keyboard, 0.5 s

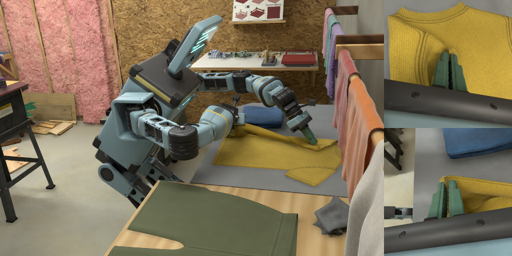R 153 612 1527, 23 54 81, 96 0 -28, 5. L 441 632 1337, 50 78 -39, -62 0 -79, 2. Base. Camera 1512, -3 38 93, 100 7 0

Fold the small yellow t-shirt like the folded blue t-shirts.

R> d2 f2 w7 k6 j2 L> z3
